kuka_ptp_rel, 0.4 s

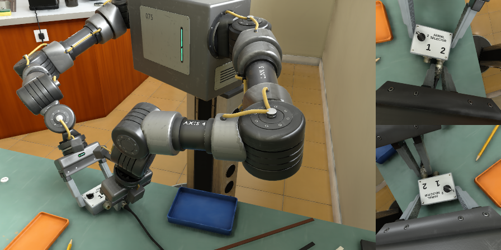R joints 69 5 -77 87 -65 -12 -110, 485 123 821, -1 57 -82, 100 2 0, 80. L joints 81 46 -93 116 -63 -1 -112, 458 195 820, 1 -38 -93, -100 -1 0, 17. Torso joints 671. Base. Camera 739 712 1397, -60 -60 -53, -71 70 0

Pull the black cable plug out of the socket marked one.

R: PTP_REL {A1 -0.04, A2 0.38, A3 0.04, A4 0.36, A5 -0.06, A6 0.05, A7 0.01}
R: GRIP(65.0)
L: PTP_REL {A1 0.01, A2 0.36, A3 0.01, A4 -0.12, A5 -0.17, A6 0.24, A7 -0.08}
L: GRIP(31.8)
